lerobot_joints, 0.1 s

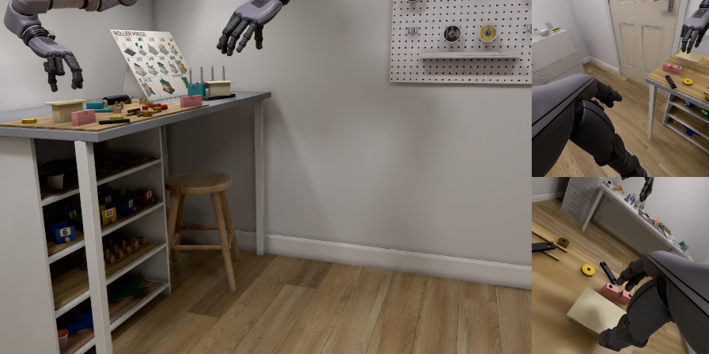R joints 3 16 82 59 -94 -100, 357 -259 904, -2 12 -99, -14 98 12, 72, tips 15 3 124, 24 90 126, 5 90 125, -11 41 66, -27 38 59. L joints -55 14 135 38 -46 -8, 159 199 1003, -11 -40 -91, -98 21 3, 96, tips 15 12 123, 26 -105 124, 5 -106 125, -16 -106 122, -40 -102 103. Torso joints 767. Base. Camera 1203 1018 998, -79 -57 -24, -58 81 -1
{"right_j1.pos": 3.5, "right_j2.pos": 15.9, "right_j3.pos": 81.7, "right_j4.pos": 59.2, "right_j5.pos": -93.8, "right_j6.pos": -100.4, "right_grip.pos": 75, "right_thumb_x.pos": 15.2, "right_thumb_y.pos": 3.1, "right_thumb_z.pos": 124.3, "right_index_x.pos": 24.4, "right_index_y.pos": 89.9, "right_index_z.pos": 125.8, "right_middle_x.pos": 5.0, "right_middle_y.pos": 90.5, "right_middle_z.pos": 125.4, "right_ring_x.pos": -11.4, "right_ring_y.pos": 40.5, "right_ring_z.pos": 65.5, "right_little_x.pos": -27.1, "right_little_y.pos": 38.0, "right_little_z.pos": 59.0, "left_j1.pos": -54.9, "left_j2.pos": 14.2, "left_j3.pos": 135.1, "left_j4.pos": 38.0, "left_j5.pos": -46.0, "left_j6.pos": -8.0, "left_grip.pos": 100, "left_thumb_x.pos": 15.0, "left_thumb_y.pos": 12.0, "left_thumb_z.pos": 123.1, "left_index_x.pos": 25.9, "left_index_y.pos": -105.4, "left_index_z.pos": 124.4, "left_middle_x.pos": 5.0, "left_middle_y.pos": -106.2, "left_middle_z.pos": 125.3, "left_ring_x.pos": -16.1, "left_ring_y.pos": -106.3, "left_ring_z.pos": 121.7, "left_little_x.pos": -39.7, "left_little_y.pos": -102.0, "left_little_z.pos": 103.2, "t1.pos": 767.3, "forward.pos": 0.0, "left.pos": 0.0, "turn_left.pos": 0.0}

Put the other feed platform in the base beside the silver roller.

{"right_j1.pos": 3.4, "right_j2.pos": 15.8, "right_j3.pos": 81.6, "right_j4.pos": 59.2, "right_j5.pos": -93.6, "right_j6.pos": -100.5, "right_grip.pos": 75, "right_thumb_x.pos": 15.1, "right_thumb_y.pos": 3.2, "right_thumb_z.pos": 124.2, "right_index_x.pos": 24.3, "right_index_y.pos": 89.9, "right_index_z.pos": 125.8, "right_middle_x.pos": 5.0, "right_middle_y.pos": 91.3, "right_middle_z.pos": 125.3, "right_ring_x.pos": -11.6, "right_ring_y.pos": 40.6, "right_ring_z.pos": 65.0, "right_little_x.pos": -27.2, "right_little_y.pos": 38.0, "right_little_z.pos": 59.1, "left_j1.pos": -54.9, "left_j2.pos": 14.2, "left_j3.pos": 135.1, "left_j4.pos": 38.0, "left_j5.pos": -46.0, "left_j6.pos": -8.0, "left_grip.pos": 100, "left_thumb_x.pos": 15.0, "left_thumb_y.pos": 11.9, "left_thumb_z.pos": 123.1, "left_index_x.pos": 25.9, "left_index_y.pos": -105.4, "left_index_z.pos": 124.4, "left_middle_x.pos": 5.0, "left_middle_y.pos": -106.2, "left_middle_z.pos": 125.3, "left_ring_x.pos": -16.1, "left_ring_y.pos": -106.3, "left_ring_z.pos": 121.7, "left_little_x.pos": -39.7, "left_little_y.pos": -102.0, "left_little_z.pos": 103.2, "t1.pos": 767.3, "forward.pos": 0.1, "left.pos": 0.0, "turn_left.pos": 0.0}
